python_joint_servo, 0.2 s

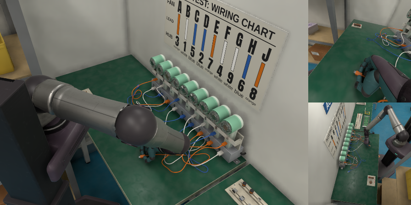R joints 107 81 39 93 159 -54 89, 200 -275 -4, -23 36 -91, 83 55 0, 2, tips 18 34 106, 19 58 108, 6 44 69, -10 40 62, -21 40 55. Torso joints 779. Base. Camera -459 -472 901, 73 17 -66, 24 -97 1
arm.servo_j([1.872, 1.417, 0.683, 1.615, 2.776, -0.949, 1.553])
arm.gripper.move(0.002)
arm.move_thumb(0.018, 0.034, 0.106)
arm.move_index(0.019, 0.058, 0.108)
arm.move_middle(0.006, 0.044, 0.069)
arm.move_ring(-0.010, 0.040, 0.062)
arm.move_little(-0.021, 0.040, 0.055)
torso.move(0.779)
base.move(0.000, 0.000, 0.000)

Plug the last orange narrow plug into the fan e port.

arm.servo_j([1.874, 1.406, 0.688, 1.624, 2.779, -0.951, 1.557])
arm.gripper.move(0.000)
arm.move_thumb(0.018, 0.040, 0.103)
arm.move_index(0.019, 0.051, 0.104)
arm.move_middle(0.006, 0.044, 0.066)
arm.move_ring(-0.010, 0.040, 0.059)
arm.move_little(-0.021, 0.040, 0.053)
